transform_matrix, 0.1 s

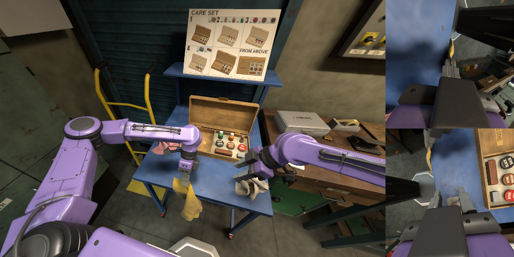R 405 -77 960, 0 50 -87, 100 2 1, 43. L 348 119 868, -49 -1 -87, -87 -1 49, 2. Base. Camera 129 22 1413, 69 20 -69, 27 -96 0
right matrix: -0.019 1.000 -0.004 0.405 0.867 0.018 0.498 -0.077 0.498 0.006 -0.867 0.960; gripper: 0.043
left matrix: 0.013 -0.871 -0.491 0.348 -1.000 -0.012 -0.006 0.119 -0.001 0.491 -0.871 0.868; gripper: 0.002
base: 0.000 0.000 0.000

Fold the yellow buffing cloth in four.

left matrix: 0.012 -0.866 -0.499 0.373 -1.000 -0.013 -0.003 0.119 -0.004 0.499 -0.866 0.867; gripper: 0.000
